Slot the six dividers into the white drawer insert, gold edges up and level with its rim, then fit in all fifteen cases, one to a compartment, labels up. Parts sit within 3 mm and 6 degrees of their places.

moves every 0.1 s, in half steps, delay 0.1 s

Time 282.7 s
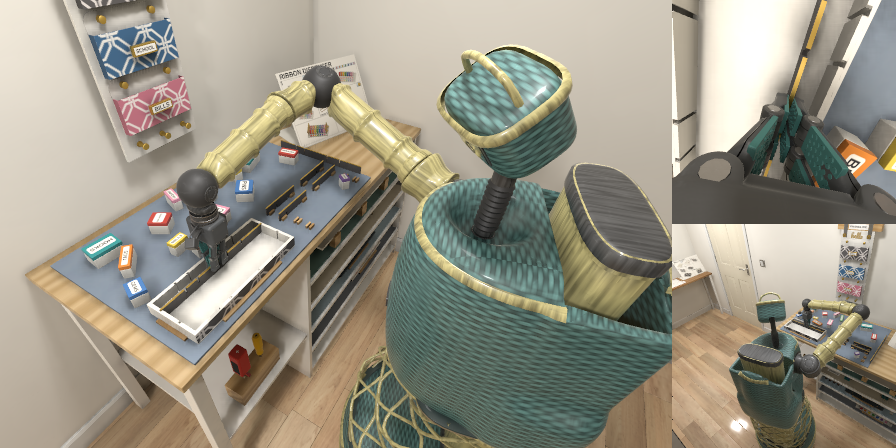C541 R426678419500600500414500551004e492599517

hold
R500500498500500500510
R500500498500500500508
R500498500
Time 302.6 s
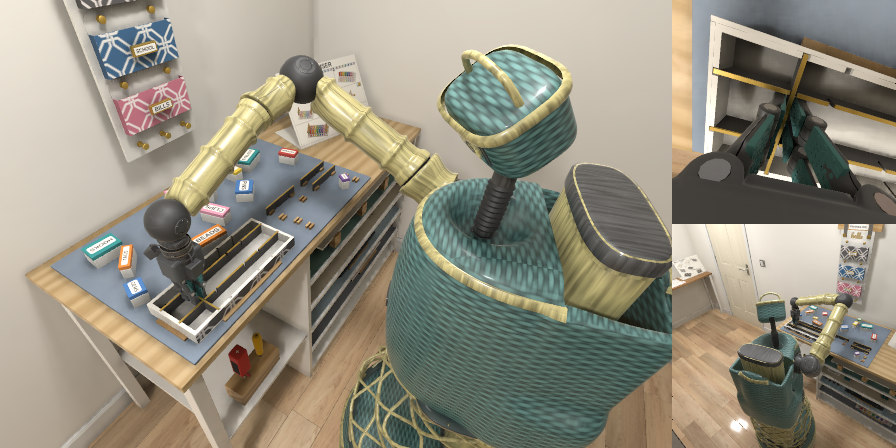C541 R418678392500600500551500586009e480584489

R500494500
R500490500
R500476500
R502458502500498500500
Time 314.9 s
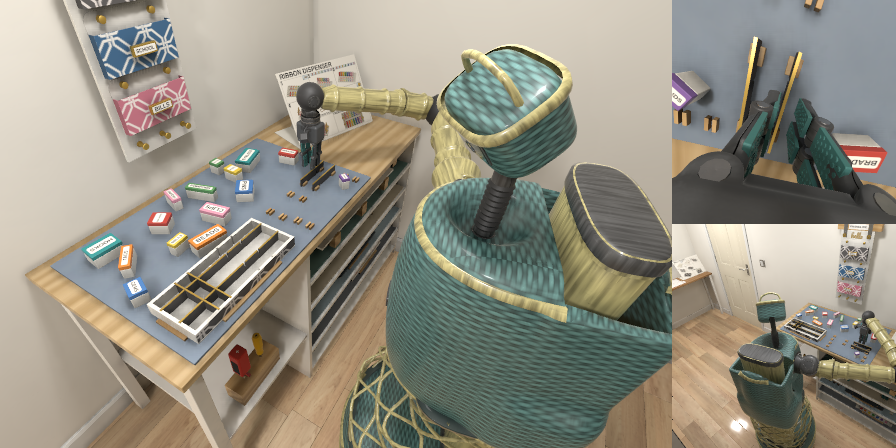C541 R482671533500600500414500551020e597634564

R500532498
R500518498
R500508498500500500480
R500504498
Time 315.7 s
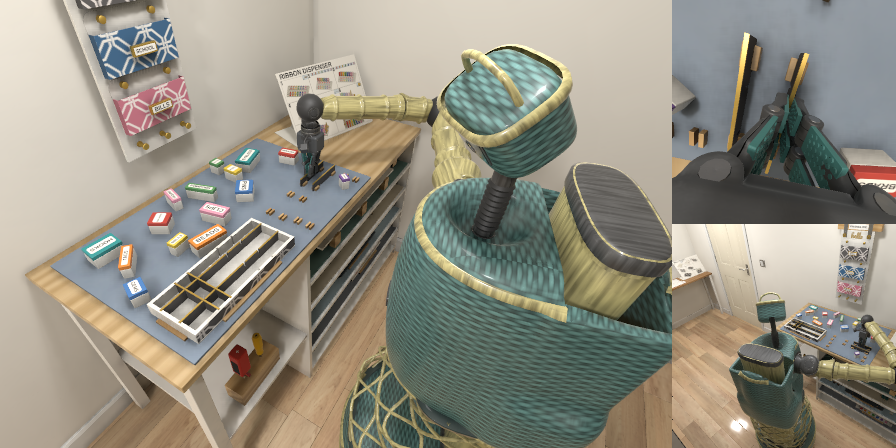C541 R482679533500600500414500551003e598636564

R500480500
R500456498
R499436496500502500500
R498432490500506500500
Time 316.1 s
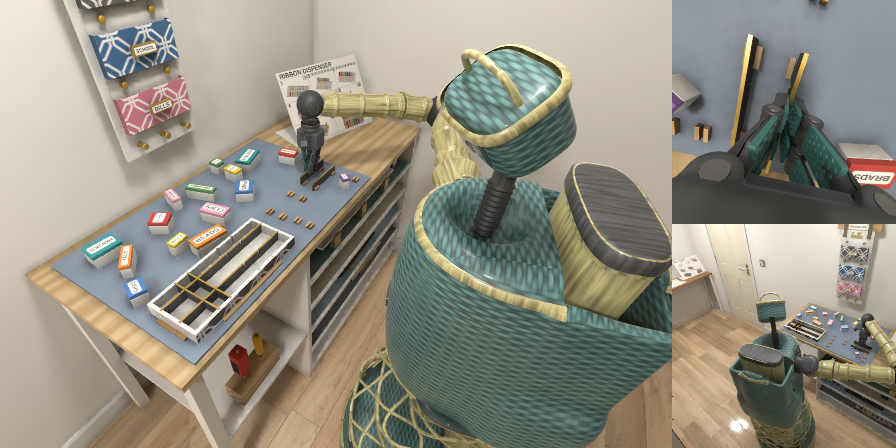C541 R482675533500600500414500551004e597635564

R491450475500516500500
R482470457500526500500e466484501
R473488432500532498500
R465498414500534498500
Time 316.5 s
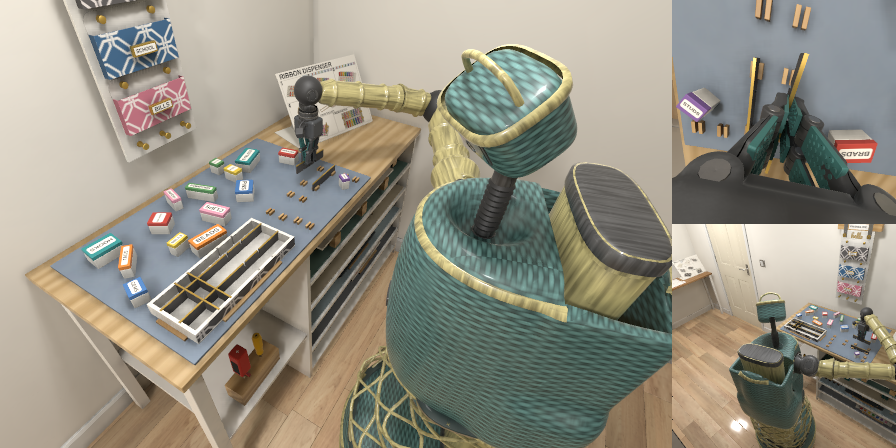C541 R480663528500600500421500561004e593631564

R460498402500534500500
R459498396500536502500
R459500396498536500500
R459500394498536500500
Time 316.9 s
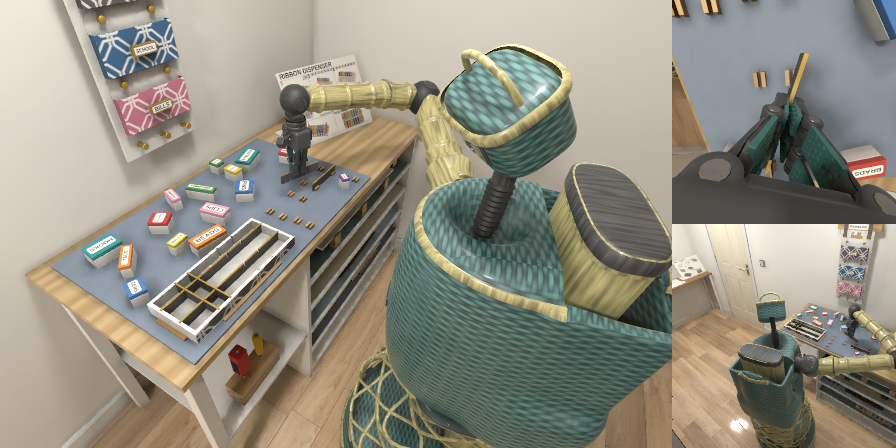C541 R472663507500600501440499580003e577622563

R459500394498536500500
R459498394498536500500e408458473
R457498397498536502500e407462469
R457500397498536502500e406458461
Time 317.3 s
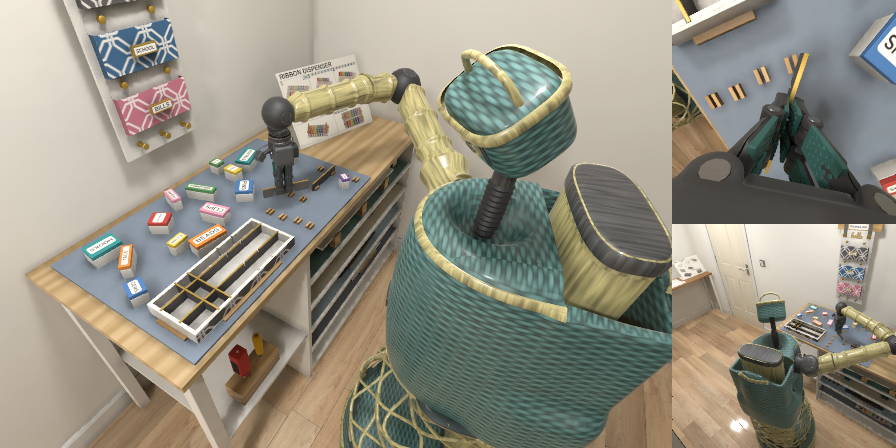C541 R462663484501600501464500593003e556611558

R459498394498536500500e404456455
R459498394498536500500
R457500395498536500500
R457500397498536500500
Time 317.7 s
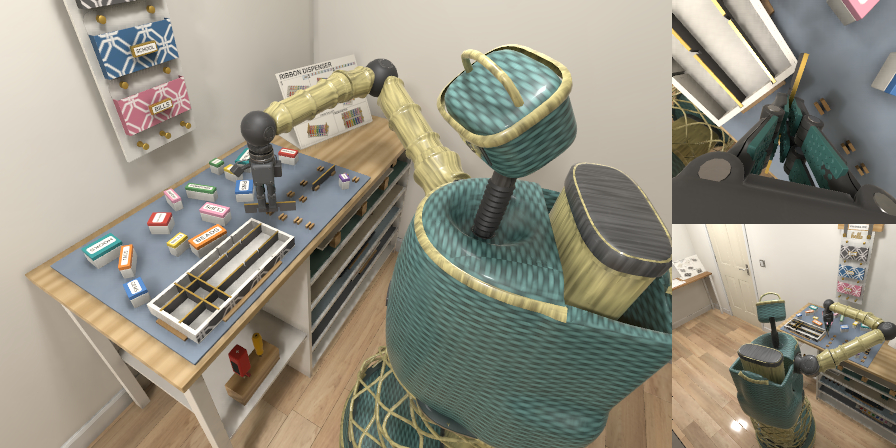C541 R454663464501600501488499599003e535601549

R457498399500536502500e412464435
R460498402500536502500e418470434
R464498412498534500500
R469500425498534500500
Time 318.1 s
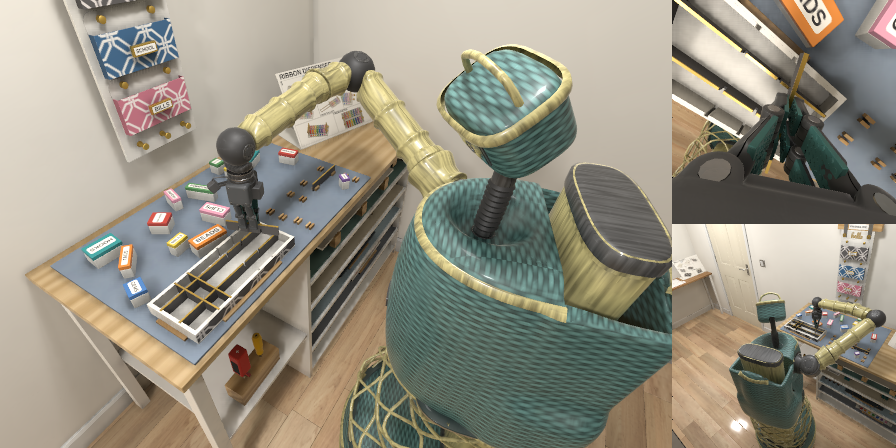C541 R444663439501600501519499598003e515593534

R475506440498536502500
R482514455498534502500
R487520470498526500500
R492524483500516500500
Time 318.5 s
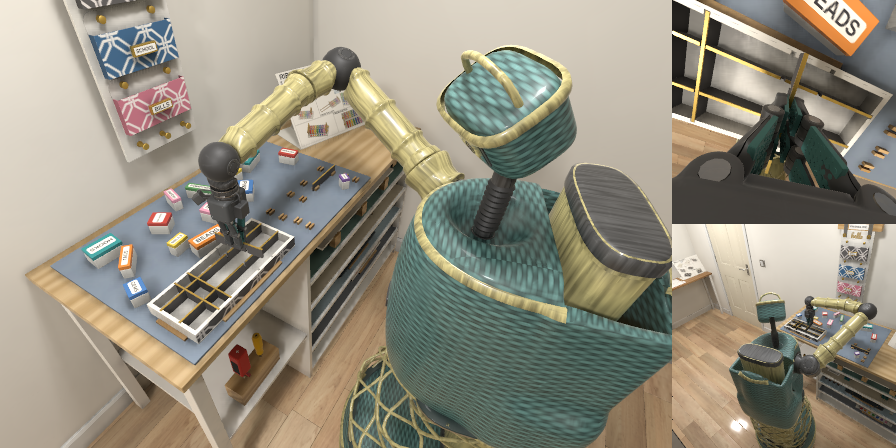C541 R438665425500600501544499590003e505587523

R496518493
R499508496
hold
hold
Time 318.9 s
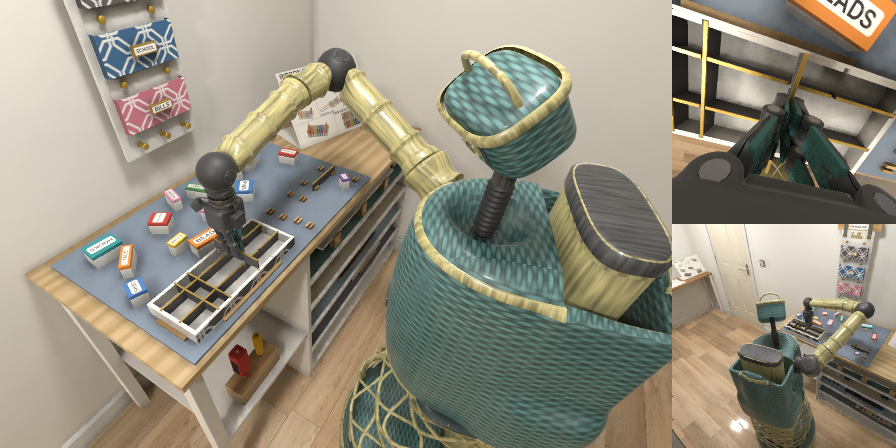C541 R437669423500600501551499586003e502588521

R500504502
R501506504
R500504502
R500502500
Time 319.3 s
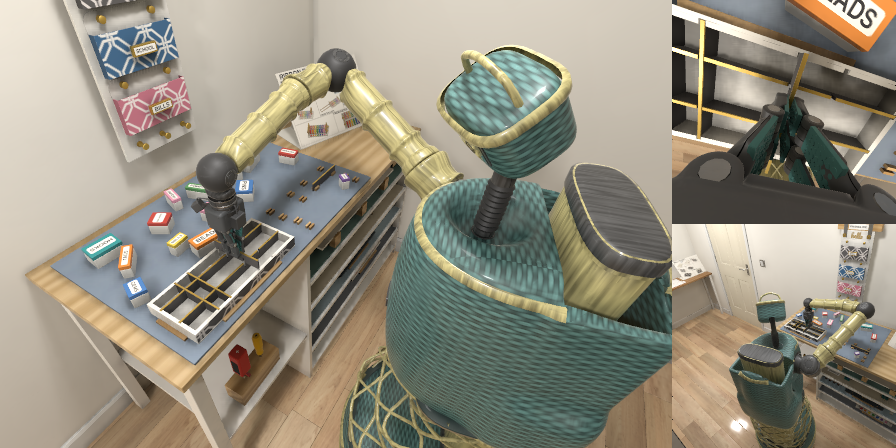C541 R437670423500600501551499586003e502588521

R500504498
R500510500e495512503
R502516500
R502524500
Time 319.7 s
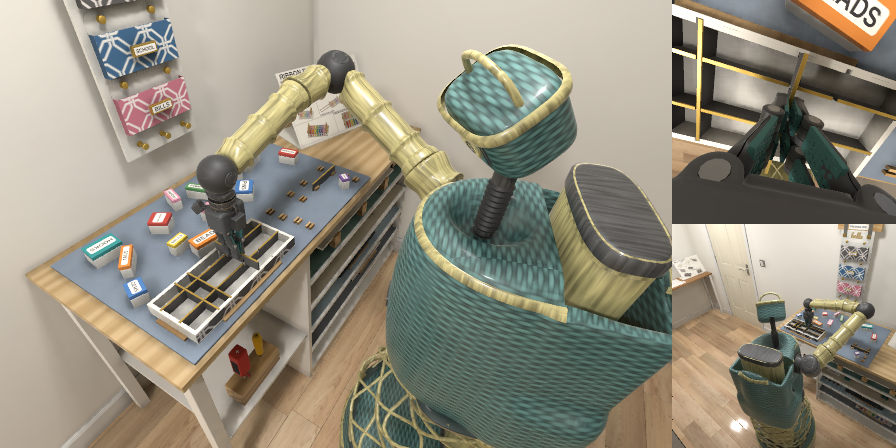C541 R437671423500600500551500586004e502589522

R500526500
R500526500
R500522500
R500514500
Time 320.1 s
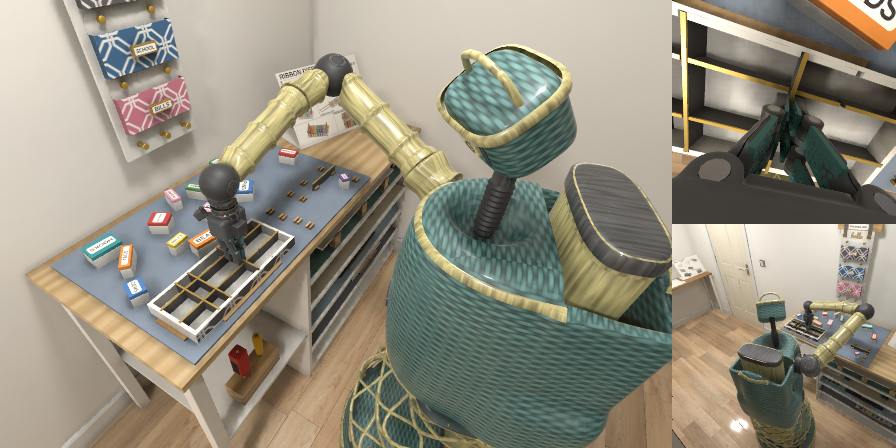C541 R437676423500600500551499586004e500592522

R500506500
hold
hold
R500502500500500500510
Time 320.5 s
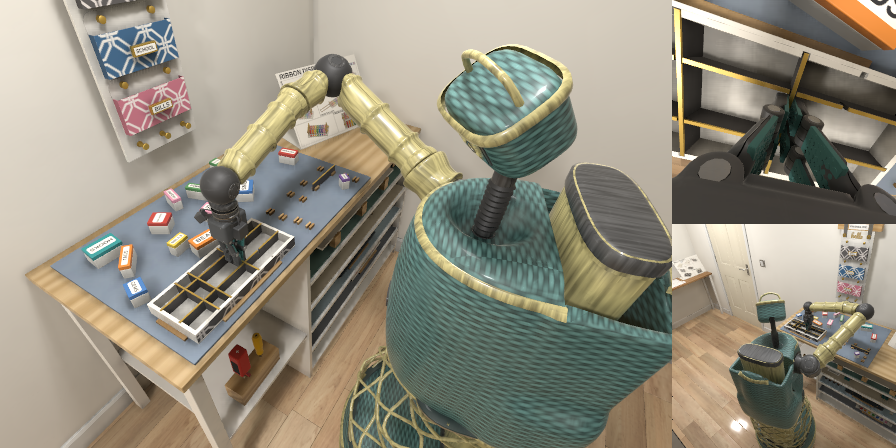C541 R437678423500600501551499586004e500592522

R500500500500500500508
R500498500
R500490500
R500474500
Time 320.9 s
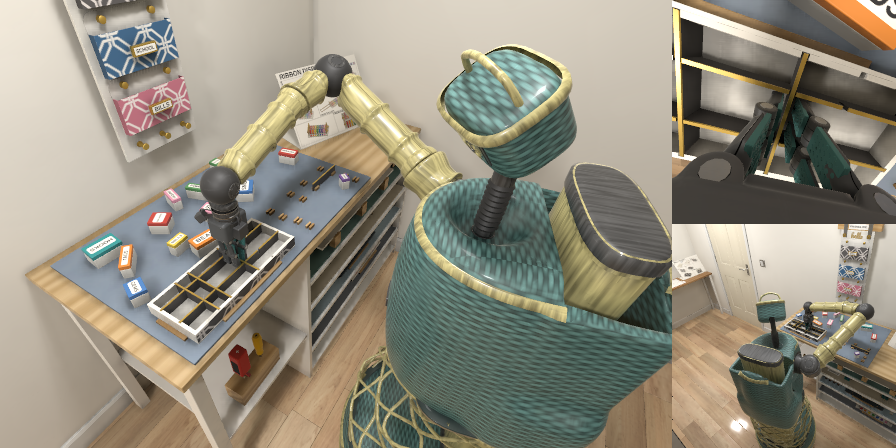C541 R437678423500600501551499586014e500592522

R502460502
R506456511500494500500
R514460526500486500506
R528476551500472498500
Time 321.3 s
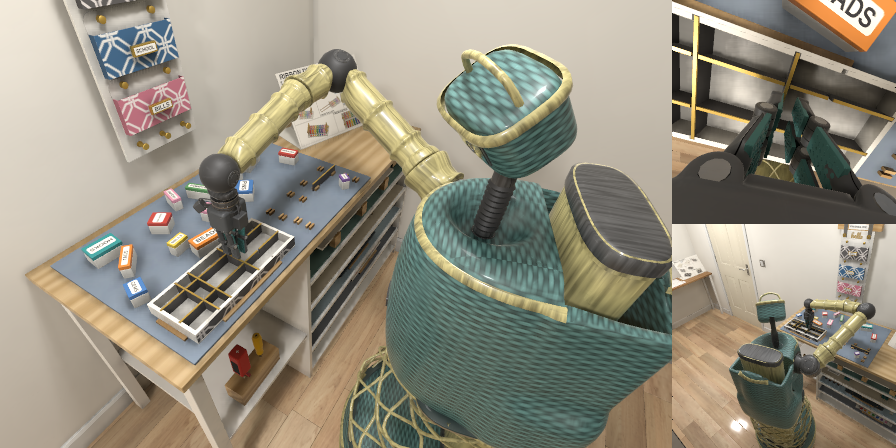C541 R438669425500600501548500588014e503589523

R541492577500462500500e564530568
R552500597500458500500e583540582
R556500608500456500500e598542583
R559500612502454500500e607544579
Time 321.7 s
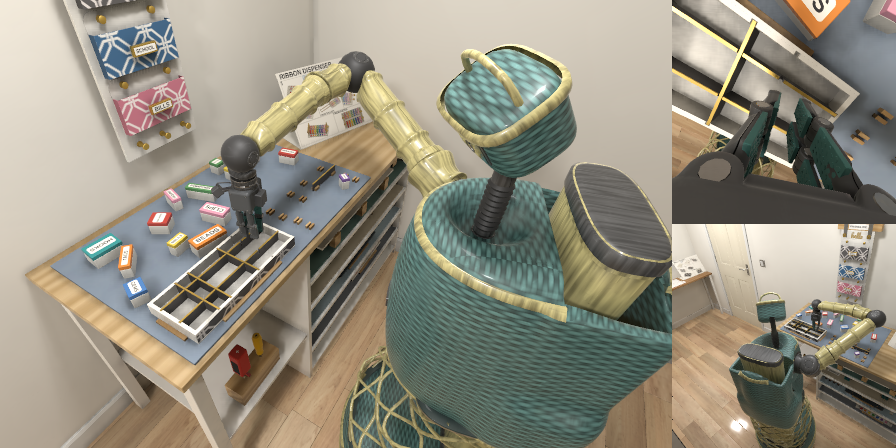C541 R448668443500600500521500598020e517594536

R559500612502454500500e612546572
R559500612502454498500e614550565
R559500612502454498500e615554557
R559500612502456500500
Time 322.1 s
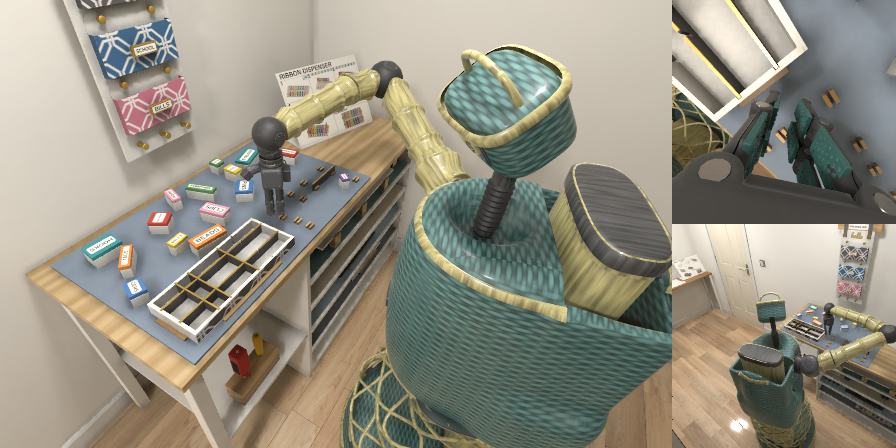C541 R461668468500600500485500599020e542605553

R559498612502456500500
R559498612502454500500
R559500612502454498500
R559500610502454498500
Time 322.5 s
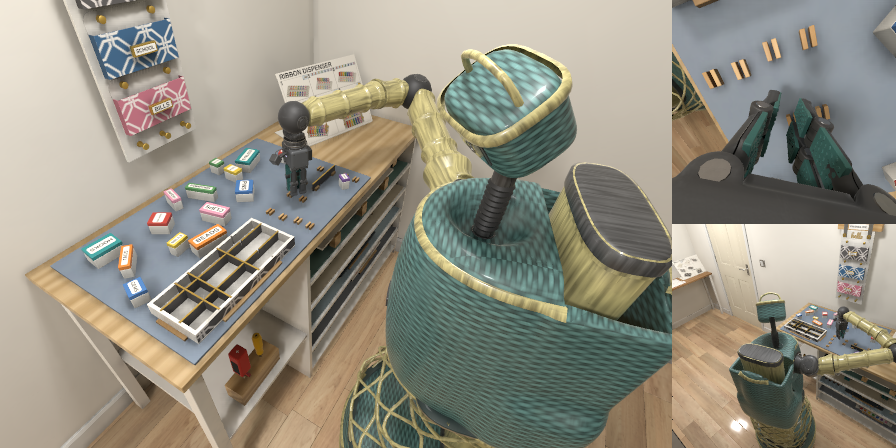C541 R475668493499600500452500588020e570617562

R556500605502454500500
R549500592502456500500
R541498577502458500500
R529502559504464499500
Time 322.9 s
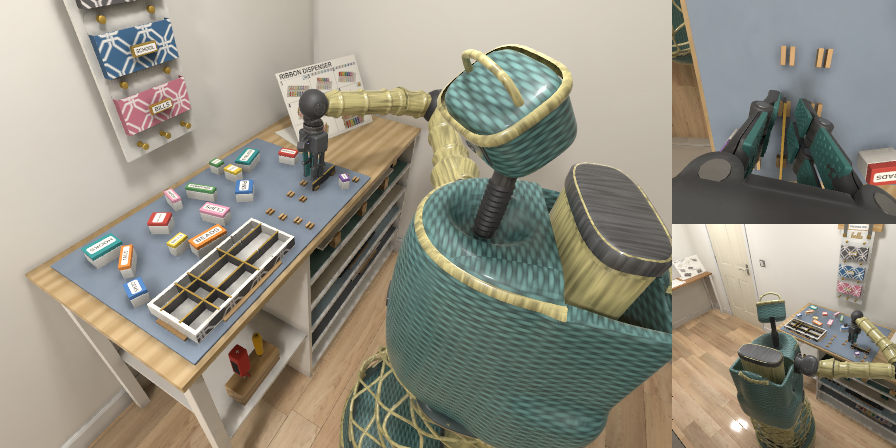C541 R487668514499600499425500567020e593631564

R522506542503470497500
R511504522502482498500
R504500509500492500500
hold
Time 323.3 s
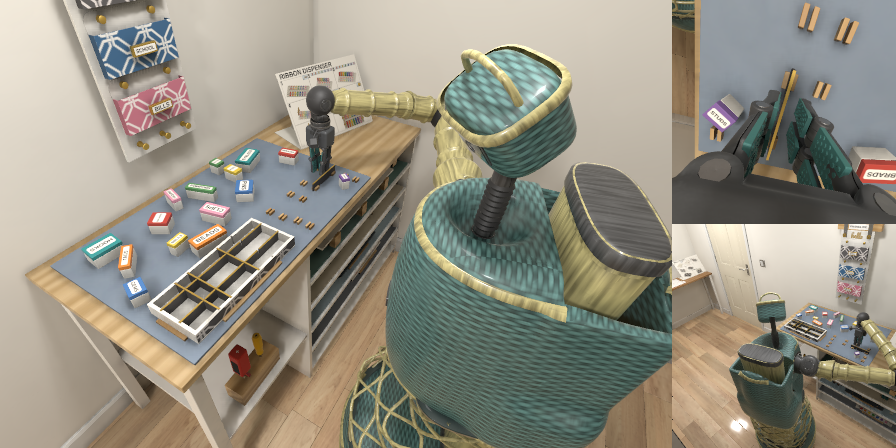C541 R491669522500600500414500551020e601636563

R500498500502500500500
hold
hold
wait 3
R497498497
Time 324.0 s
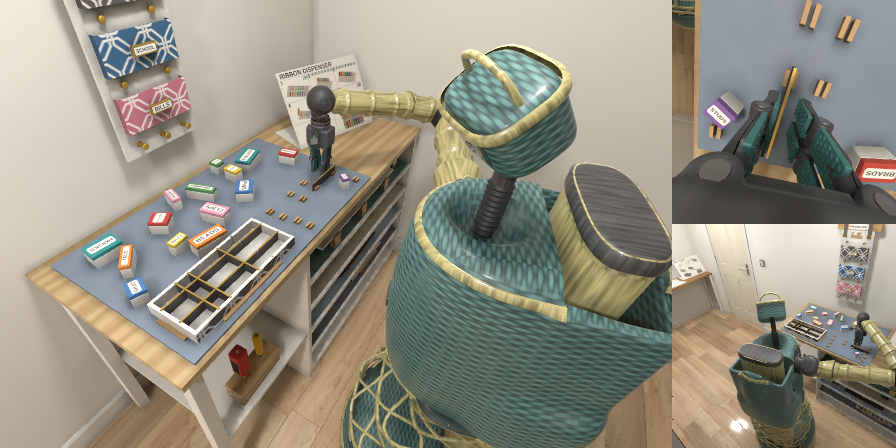C541 R491669523500600500414500551020e602636563

hold
R500500498
hold
hold
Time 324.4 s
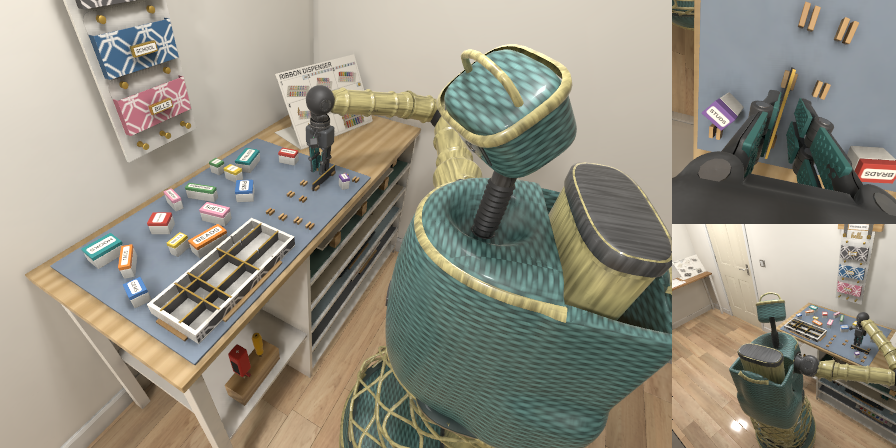C541 R491669523500600500414500551020e601636563

R500518498
R502536498
R502542500
R502538500
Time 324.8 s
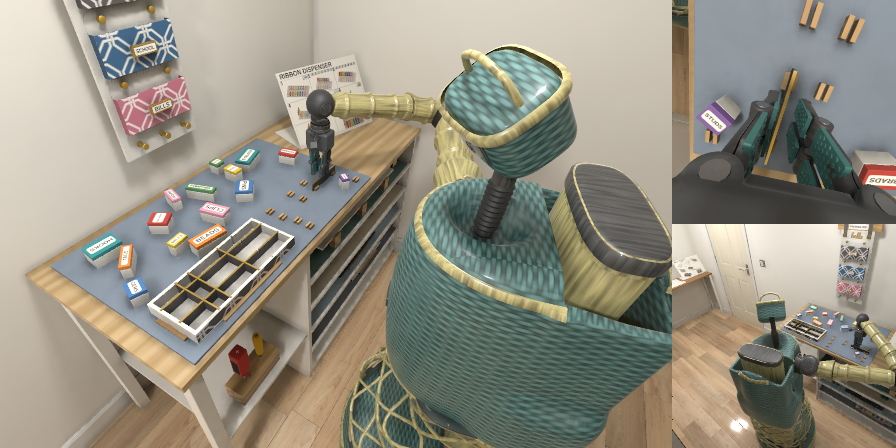C541 R491671522500600500414500551020e602637563

R500524498
R500512498500500500480
R500506500
hold
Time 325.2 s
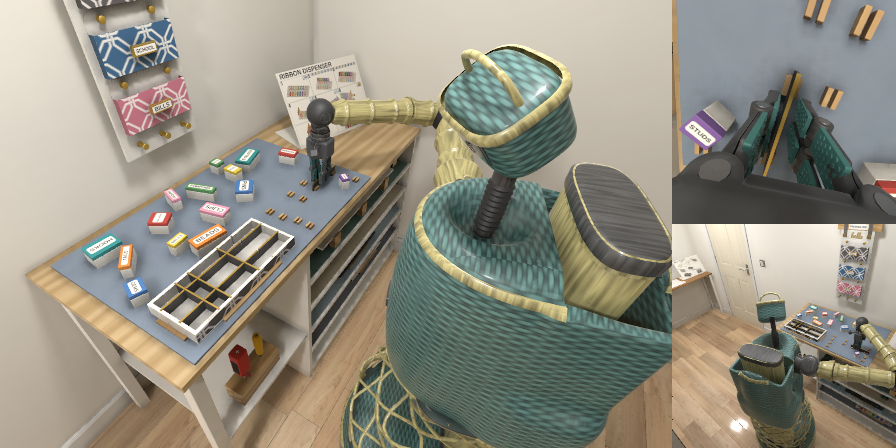C541 R491678523500600500414500551020e603638563

hold
R500500498
hold
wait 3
R500478500
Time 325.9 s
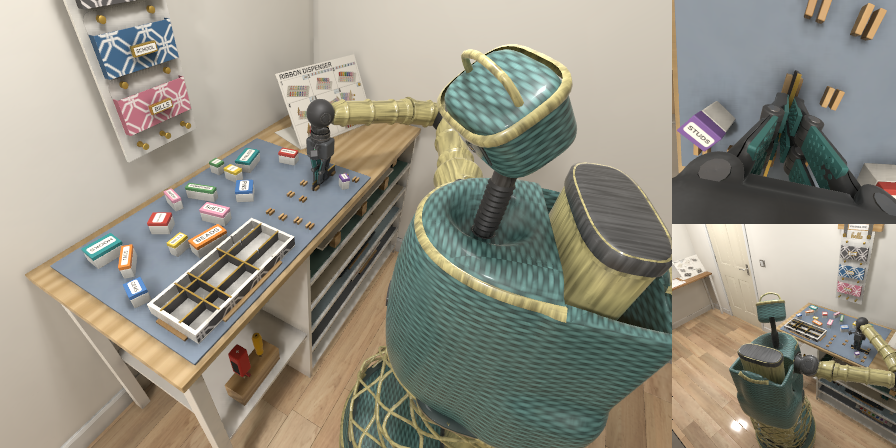C541 R491679523500600500414500551004e603639563

R500454498
R499436494500498500500
R495432487500494500500
R486450466500482500500
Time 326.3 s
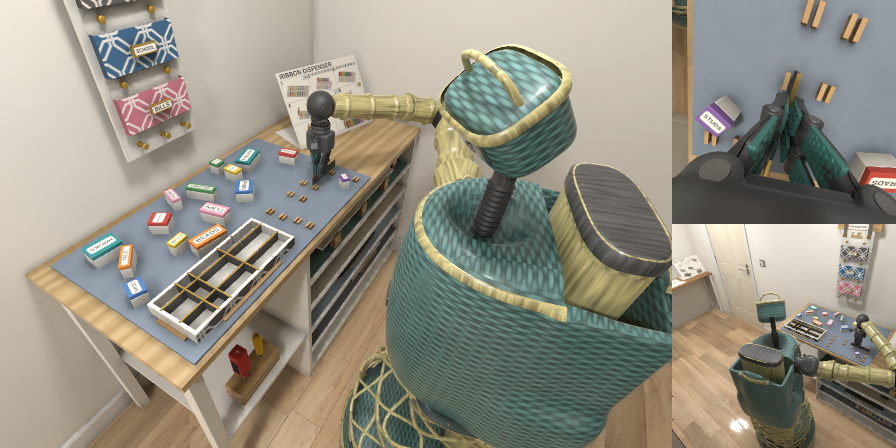C541 R491670522500600500414500550004e602637563

R475474442500468500500
R463488414500458500500e429458501
R454496393500452500500e410452499
R450500384500448500500e396444492
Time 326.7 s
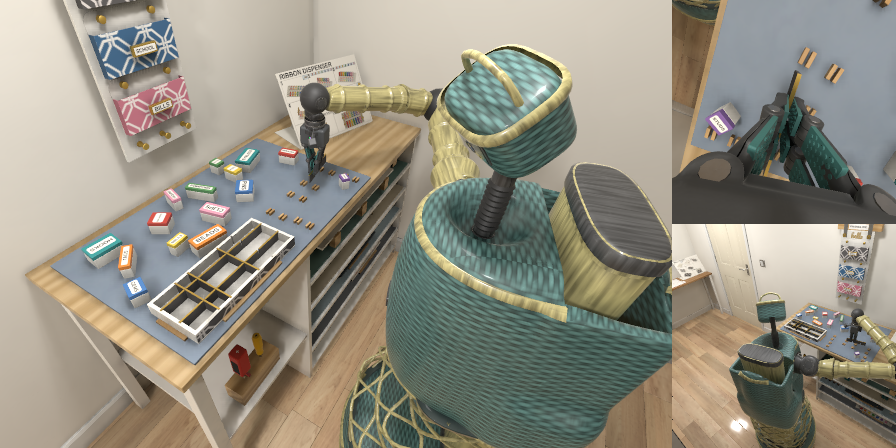C541 R486663510500600500405500530004e591628564

R449500380498448500500e390442485
R449500380498448500500e385444478
R450500382498448500500e383448472
R449500380498448500500e380452465
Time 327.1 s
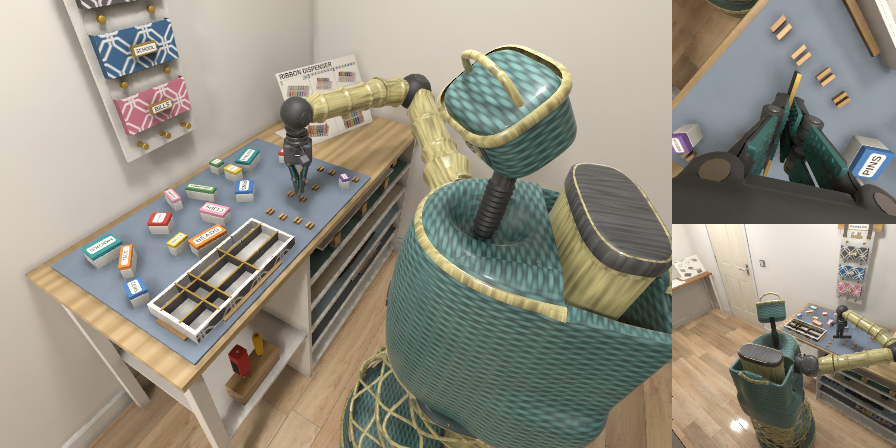C541 R476663488500600501400500496004e566616561

R447498380498448500500e378456457
R447498380498448500500e378460449
R450500382498448500500e381468444
R454500391498448502500e391476442
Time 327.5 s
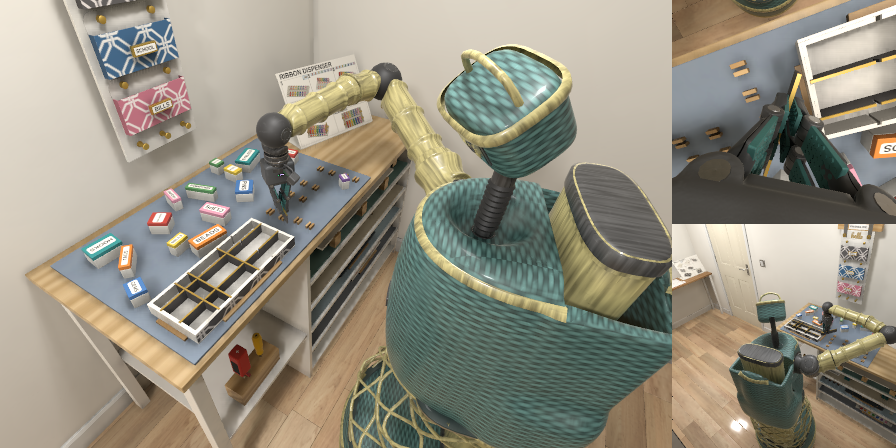C541 R463663459501600501412501453004e539605551

R458502403498448502500e406484445
R467506421498452500500e424494453
R472512438498460500500e439504462
R481520459498472500500
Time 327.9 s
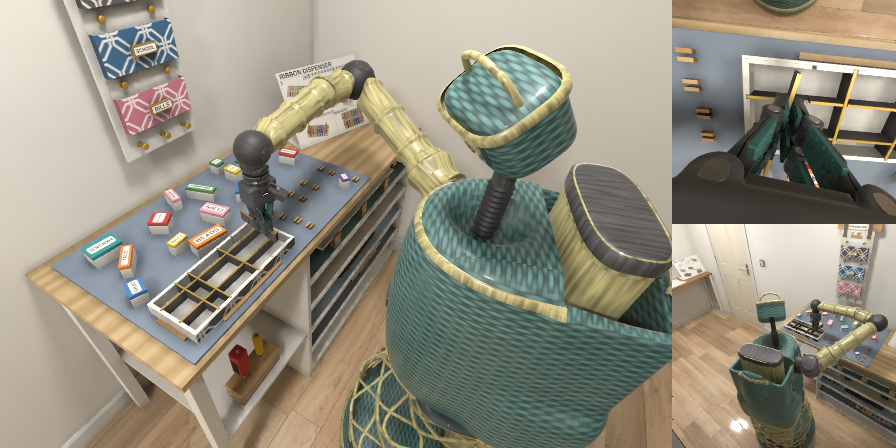C541 R454664437501600501436501423004e517601539

R489526478498482500500
R496520491
R499508496500498502500
hold
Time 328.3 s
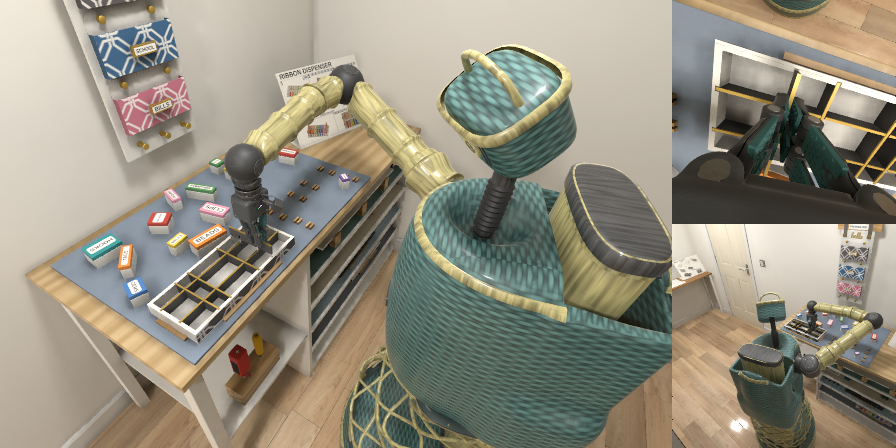C541 R451668431501600500449500414004e510603536

R500500500
hold
hold
hold
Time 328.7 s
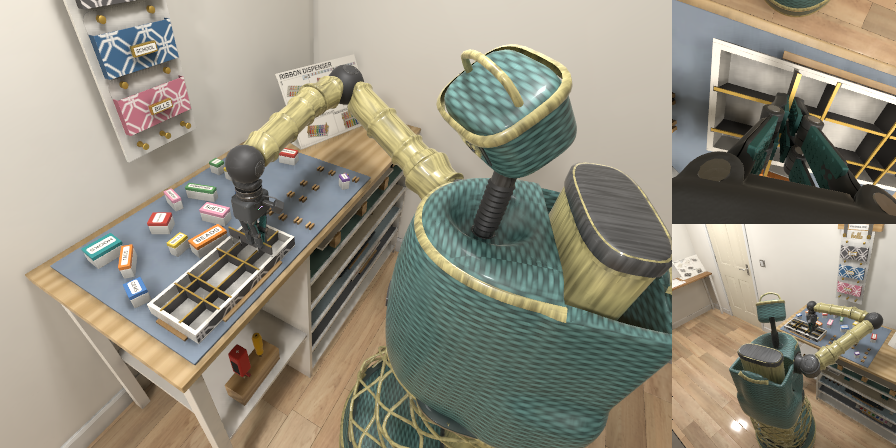C541 R451669431500600500449500414004e510603536

hold
R502504500
R502508498
R500510498
R500510500
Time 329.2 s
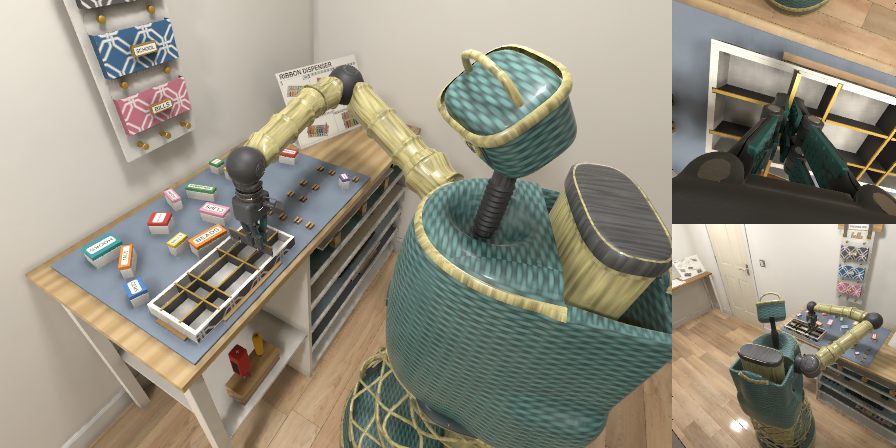C541 R451670431500600500449500414004e510604536

R500516500
R500520500
R500524500
R500526500
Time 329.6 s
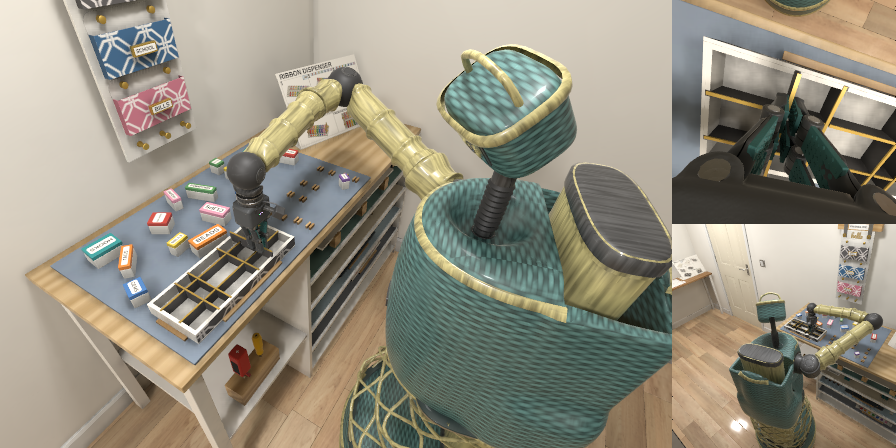C541 R451674431500600500449500414004e509605536

R502522500
R502514498
R500508498
R500502500
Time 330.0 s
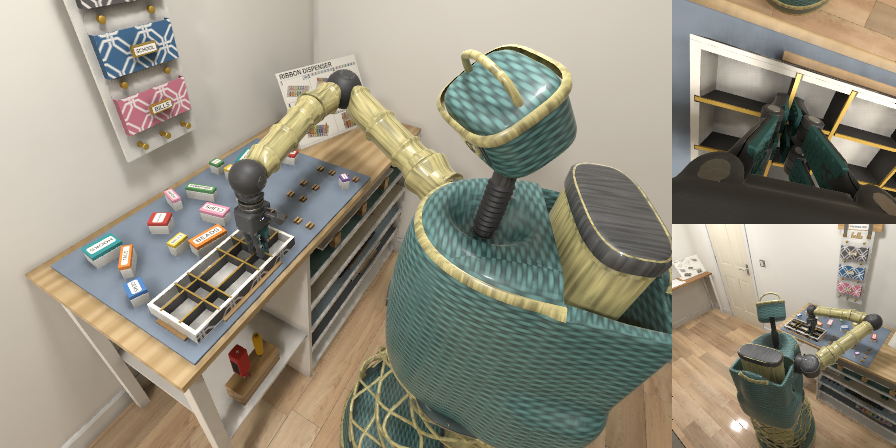C541 R451678431500600500449500414004e508607536

hold
hold
R500502500500500500510
R500500500500500500508
hold
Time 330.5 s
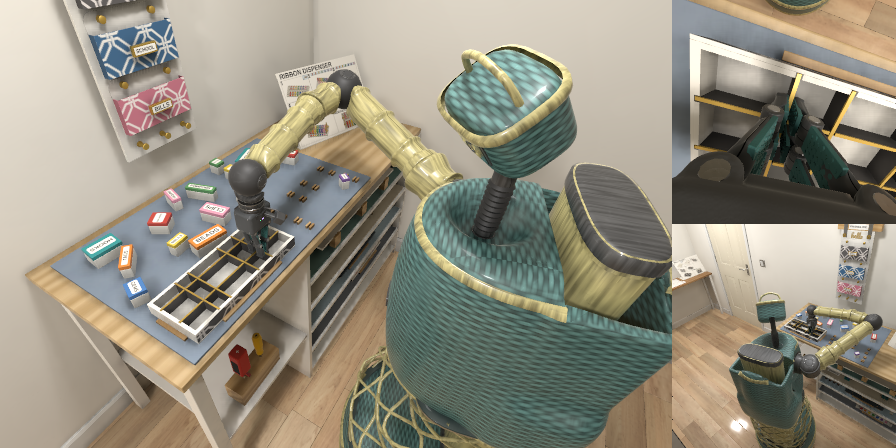C541 R451678431500600500449500414009e509607536

R500492500
R500476498
R502460500
R508454508500502500500
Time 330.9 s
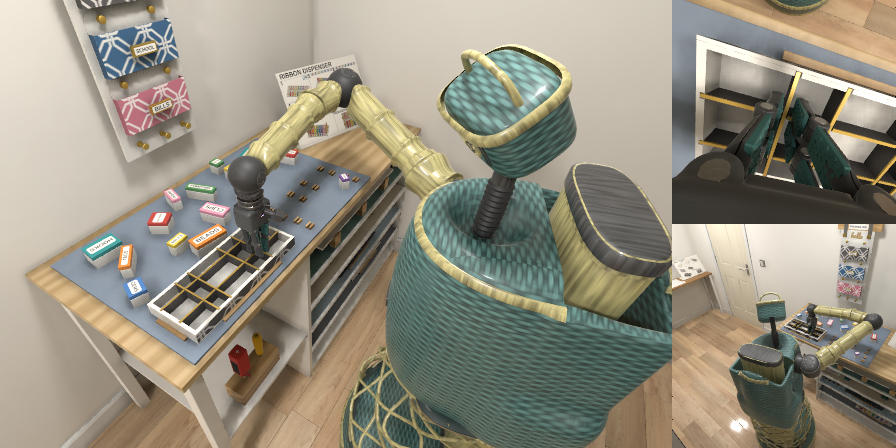C541 R451675431500600500449500414014e509606536

R515458521500504500526
R530476545500508500500e550502534
R545492566500514500500e572516550
R558498586500518500500e595522561
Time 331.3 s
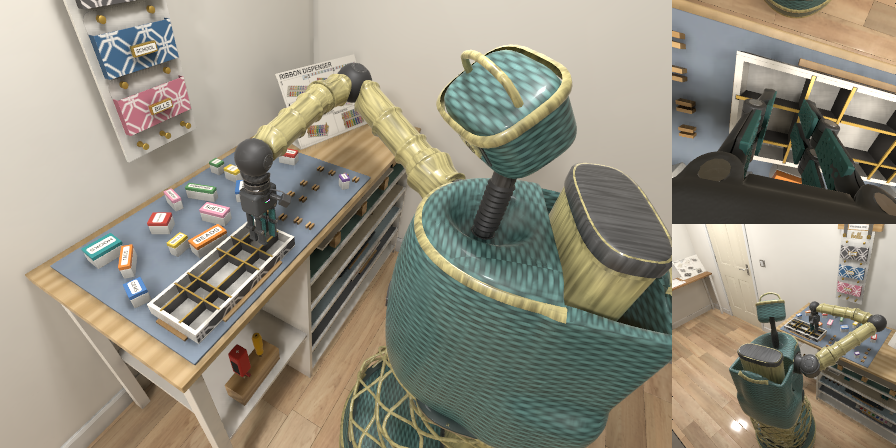C541 R455667436500600500446500416030e516603540

R564500599500518498500e612528564
R567500602502518498500e622532561
R569500602502520500500e626538554
R569500602502520500500e629546548
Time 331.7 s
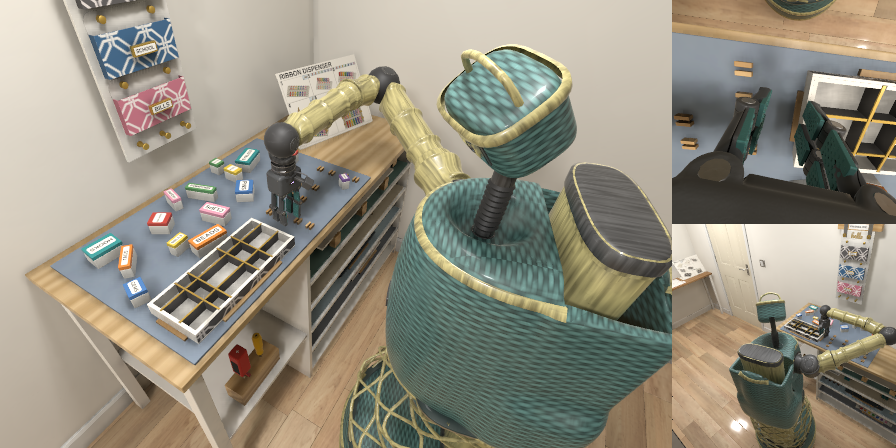C541 R471667460500600500433500425040e541609554

R569500600502520498500
R567500600502520498500
R567500602502520498500
R569500602502520500500
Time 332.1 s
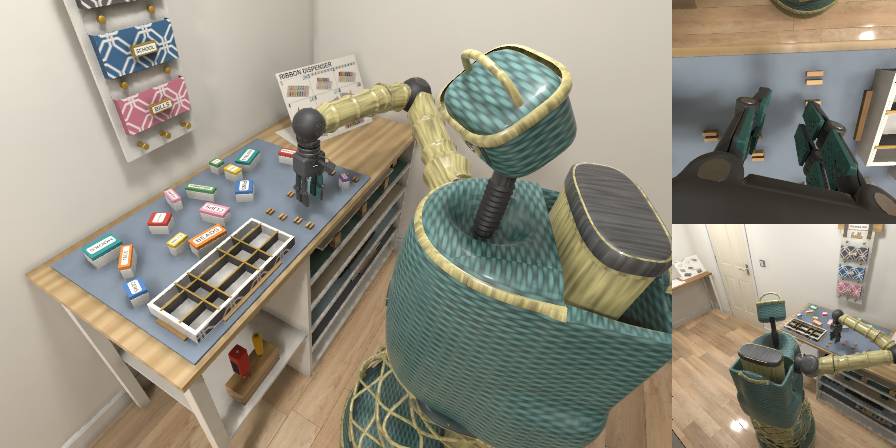C541 R486667482500600500423500436040e571620563

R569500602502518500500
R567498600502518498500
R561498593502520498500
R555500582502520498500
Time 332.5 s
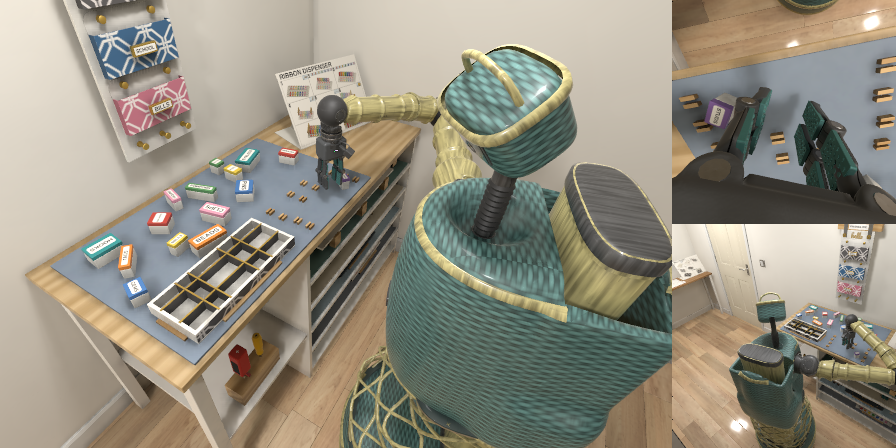C541 R501667504500600499414499448040e600635564

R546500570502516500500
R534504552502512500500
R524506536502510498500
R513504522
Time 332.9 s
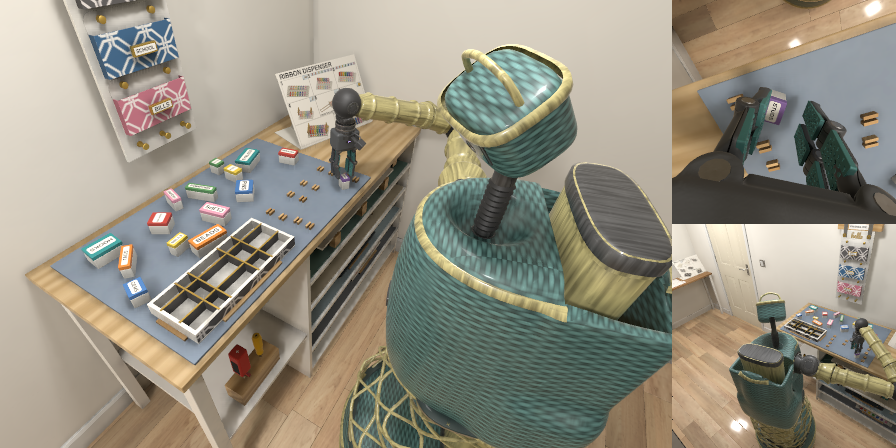C541 R511668518500600499409499458040e617647560

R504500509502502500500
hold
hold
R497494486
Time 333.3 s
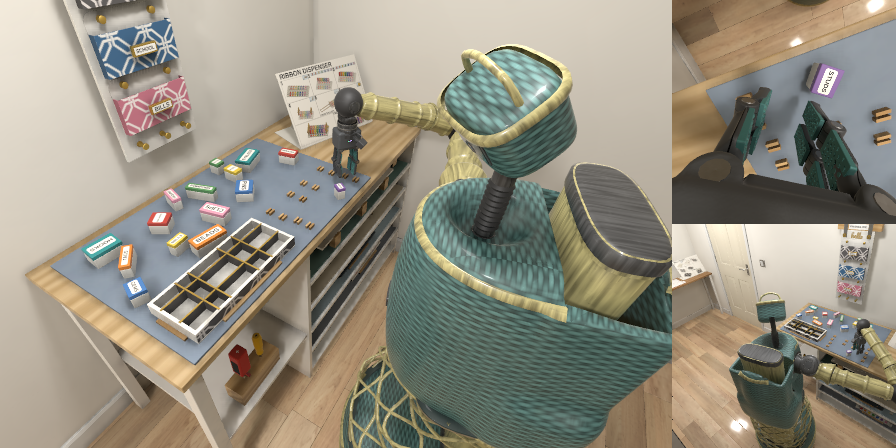C541 R512668520500600500408500460040e619648560

R492492473
R488494454
R485498442
R487502448
